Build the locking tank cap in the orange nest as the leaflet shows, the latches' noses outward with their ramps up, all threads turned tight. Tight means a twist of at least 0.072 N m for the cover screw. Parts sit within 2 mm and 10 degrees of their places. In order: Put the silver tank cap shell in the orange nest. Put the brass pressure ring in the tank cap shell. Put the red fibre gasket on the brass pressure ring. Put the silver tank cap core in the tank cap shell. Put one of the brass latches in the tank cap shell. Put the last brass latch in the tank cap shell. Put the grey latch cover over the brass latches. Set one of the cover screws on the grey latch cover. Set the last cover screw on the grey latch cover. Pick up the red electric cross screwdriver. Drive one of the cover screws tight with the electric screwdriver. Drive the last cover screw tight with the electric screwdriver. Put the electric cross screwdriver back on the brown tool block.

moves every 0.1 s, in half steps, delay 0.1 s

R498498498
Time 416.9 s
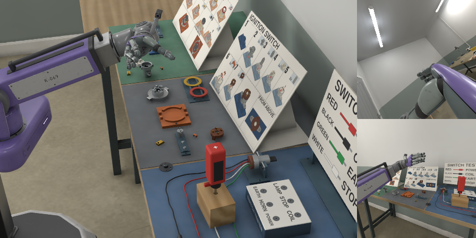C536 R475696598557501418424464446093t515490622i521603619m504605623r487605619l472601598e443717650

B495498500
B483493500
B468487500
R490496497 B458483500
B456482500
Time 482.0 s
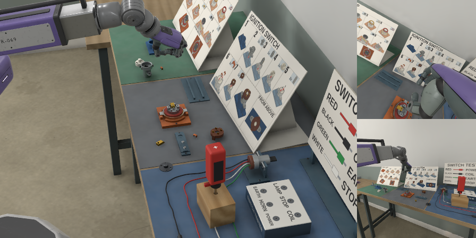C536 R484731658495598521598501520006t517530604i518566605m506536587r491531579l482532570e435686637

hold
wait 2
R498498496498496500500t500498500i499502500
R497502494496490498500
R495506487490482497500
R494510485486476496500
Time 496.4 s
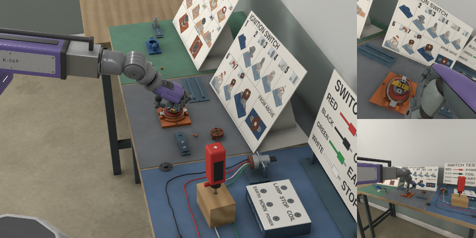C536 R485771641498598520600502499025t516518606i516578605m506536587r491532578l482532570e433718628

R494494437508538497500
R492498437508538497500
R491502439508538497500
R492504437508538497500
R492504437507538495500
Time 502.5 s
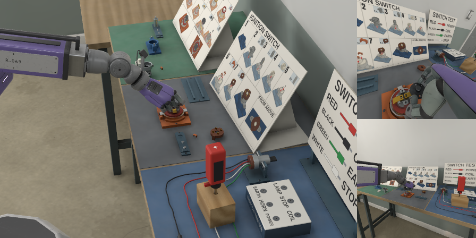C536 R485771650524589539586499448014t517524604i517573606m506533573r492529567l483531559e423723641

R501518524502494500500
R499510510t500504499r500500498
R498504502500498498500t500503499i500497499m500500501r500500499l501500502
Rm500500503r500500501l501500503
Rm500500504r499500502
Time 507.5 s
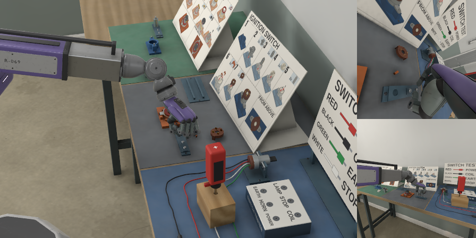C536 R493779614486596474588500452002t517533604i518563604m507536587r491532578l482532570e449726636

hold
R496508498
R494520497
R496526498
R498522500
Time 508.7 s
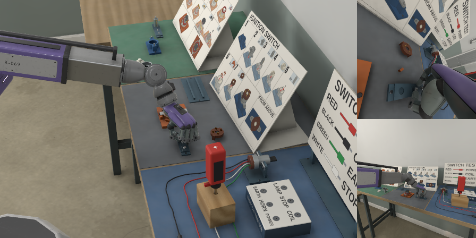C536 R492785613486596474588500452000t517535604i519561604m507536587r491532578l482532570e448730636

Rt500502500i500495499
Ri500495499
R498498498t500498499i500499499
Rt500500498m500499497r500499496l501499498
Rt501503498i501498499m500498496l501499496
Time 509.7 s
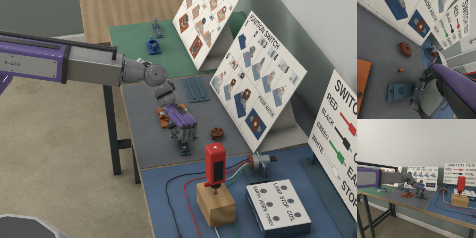C536 R492784613486596474588500452000t517538604i520555603m507534580r492530572l482531565e448730636

R498494498
R498484498
R498470504500502500500
R498454514500506500500
R496446536500514500500
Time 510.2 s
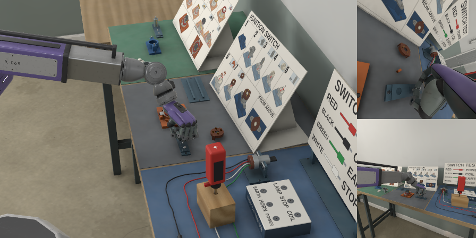C536 R492781614486596474588500452000t517538604i520555603m507534579r492530571l482531564e448726637

R492446566500526500500
R489454589500534500500
R490468600500538500500
R489480603500540500500t500502499i500498499m500500499
R490490601500540502500
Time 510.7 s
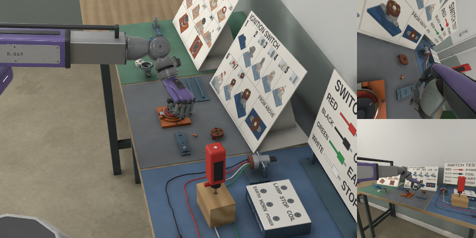C536 R490771630481596478576499434000t517538603i520555603m507534579r492530571l482531564e451719653

R491498592500536502500
R493506576500530502500
R493514554500522500500t501502499
R496518534502514500500
R496514518
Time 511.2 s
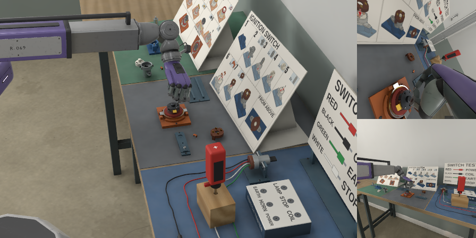C536 R488772652476596483554499416000t518538604i519555603m507534578r492530571l482531564e458720675

hold
R498502500
hold
hold
R498498498502502498500
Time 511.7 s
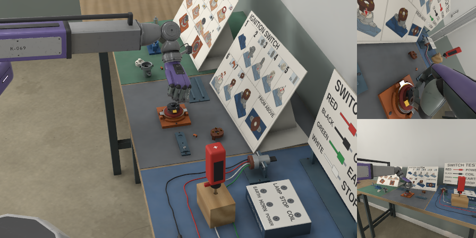C536 R488773654475596485552500415000t518538604i519555603m507534578r492530571l482531564e459721675

R498498498505502495500
R496498498511500489500
R494498497514500486500
R494498497514500486500
R496498498509500489500
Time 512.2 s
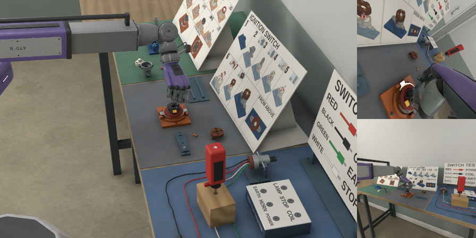C536 R488773654482598492552502414000t518538604i519555603m507534578r492530571l482531564e455720672

hold
hold
hold
R498498500500500498500
R498500500502500498500
R498502500
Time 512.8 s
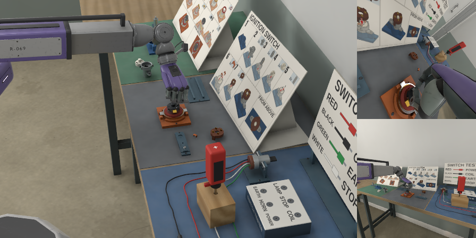C536 R488774654486599495552503415000t518538604i519555603m507534578r492530571l482531564e453719671

R498504498
R498506498t499503498
R498506498
hold
hold
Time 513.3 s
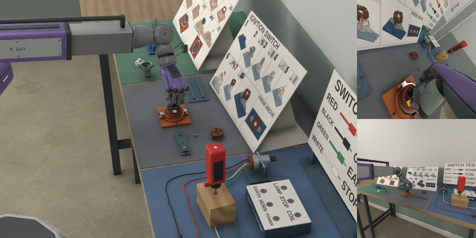C536 R488775654486599496552503415000t517539603i519555603m507534578r492530571l482531564e453721671

Rt500502499i500498500
Rt500501500i500499500
Rt500499500i500501500r500500501l500500501
Rr500500501l501500500
Rt500499500r500500499l501500500
R498498498t500498500i500502500r500500499l500500499
Rt500496500i499503501
Rt500494500i499507501m500501503r500500502l500500502
Rt500496500i499506501m500501505r500501503
Rt500499501m500501505l500501504
Rm500501505r500501503l500502504
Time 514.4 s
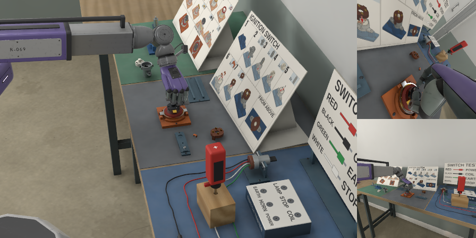C536 R488775654486599496552503415001t517532603i518562604m507534582r492530574l482531565e453721670

Rr499501503l500501502
Rm499501503l500501502
Rm499501502r500500502l500500502
Rr500500501
hold
R498492498l500500501
R498482498l500500501
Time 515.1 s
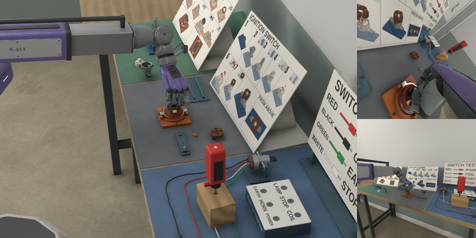C536 R488775654486599496552503415002t517533604i518563604m506536587r491531578l482532569e453721670

R500472484498496500500
R503468460498492502500l500500501
R506472432496486503500
R509482408493480505500
R511496395491476507500
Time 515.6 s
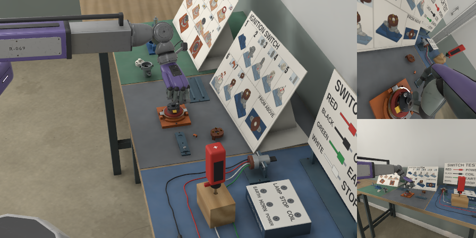C536 R489770647485599493556503417002t517533604i518563604m506536587r491531578l481532570e453716665

R512506389491476507500
R511514391491476505500
R511520393491476505500
R510526402491480505500
R508532416492482503500
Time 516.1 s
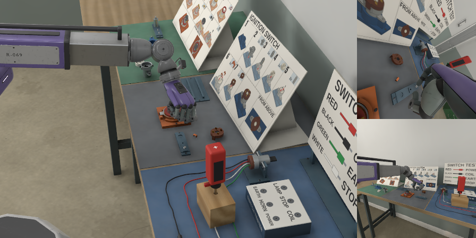C536 R492772618481597482573501432002t517533604i518563604m506536587r491531578l481532570e454720640

R506534438494486501500
R503530462496492500500
R500520482
R497510494
hold
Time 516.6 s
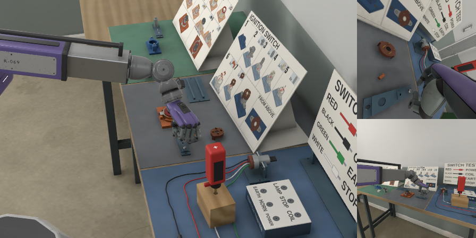C536 R494779607482596477578500437002t517533604i518563604m506536587r491531578l481532570e454726632

R498498500
hold
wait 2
R498508498500498500500
R496518498
R496524498
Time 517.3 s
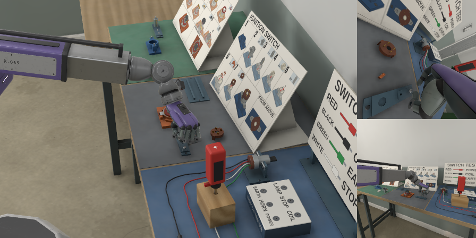C536 R494781607482596477578500438002t517533604i518563604m506536587r491531578l481532570e454728632

R496522500
R498514500
R498504500500500500500
hold
Rt500502500i500499500
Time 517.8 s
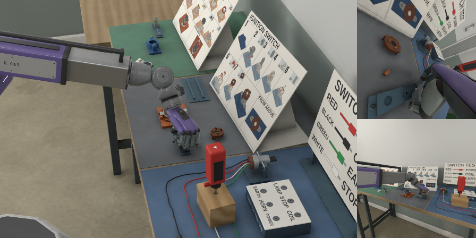C536 R493785607482596477579500438001t517533604i518563604m506536587r491531578l481532570e454730633

Rt500505500i500496500
hold
Ri501495499
Ri501495499
Ri501495499
Rt501498499i500499500
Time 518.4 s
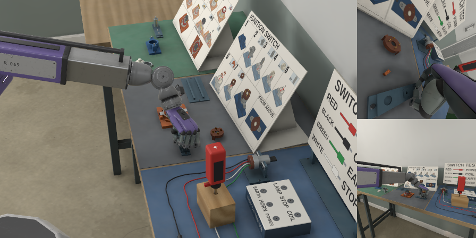C536 R493785607482596477579500438000t517537605i519558604m506536587r491531578l481532570e454730633

Rt501500498i500499499m500499497r500499497l501500498
Ri500500499m501498496r500499496l502500497
Rt500503499i500497498m501498496r500499496l502499496
Rm500499496r500499496l501499497
Rm500499497r500499496l501500498
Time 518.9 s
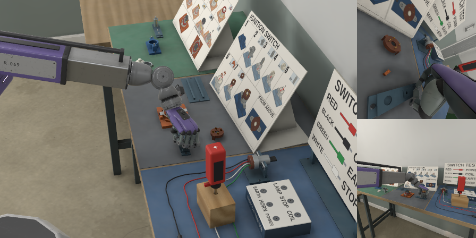C536 R493784607482596477579500438000t518537603i519556603m507534582r491530574l483531566e454730633

Rm500500497r500499496l501500498
Rt500502499m500500497
R498494498r500500497
R498482498
R498468504500504500500
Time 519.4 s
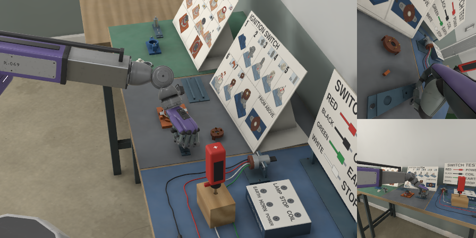C536 R493783607482596477579500438000t517538603i519555603m507534578r492530571l483531563e454729632

R494452515500508500500
R487446537500516500500
R480448562500528500500
R476458582500538502500
R475468590500540502500
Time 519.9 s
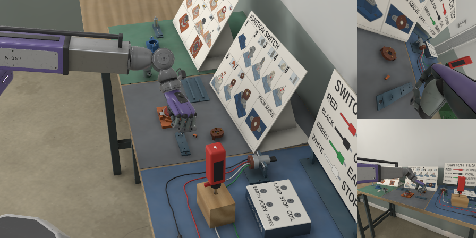C536 R490772618478596480567500425000t517538603i519555603m507534578r492530571l483531563e455720644

R473478589500542502500
R473486587500542500500
R473492589500542500500
R473498587502540502500
R476504578502536502500
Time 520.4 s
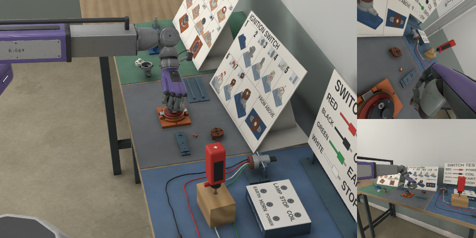C536 R484769640473596489537499407000t517538603i519555603m507534578r492530571l483531563e459717665

R480510566502530502500
R486516549500522502500
R490518533502516502500
R494516517
R495508505502504500500
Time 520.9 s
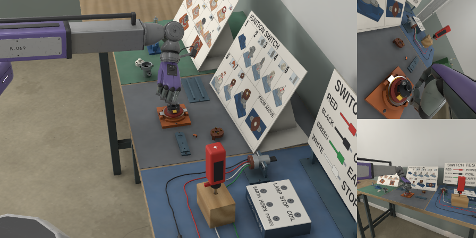C536 R480773652471595494520500402000t517538603i519555603m507534578r492530571l483531563e462720674

hold
hold
R498498498500500498500
R498498498503500494500
R496498500504500486500
R494498499506500483500
